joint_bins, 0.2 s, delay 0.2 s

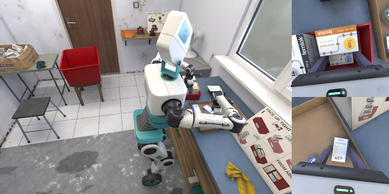R joints 87 17 -102 93 -112 86 117, 507 -83 25, 28 -21 -94, -60 -80 0, 73. L joints 70 72 -83 123 -108 77 45, 399 301 25, 16 -2 -99, -14 -99 0, 93. Torso joints 333. Base. Camera -185 -707 955, 12 72 -68, 99 -15 1

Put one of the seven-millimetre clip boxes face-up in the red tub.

128 128 128 128 128 128 128 145 128 128 128 128 128 128 128 166 128 128 128 128
